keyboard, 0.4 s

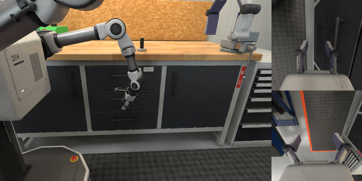R 183 27 356, -1 100 0, -7 0 100, 96. L -70 510 947, -40 84 38, -5 -43 90, 56. Camera 627, 1 40 92, 100 -2 0

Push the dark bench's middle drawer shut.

L> d3 r32 s53 z39
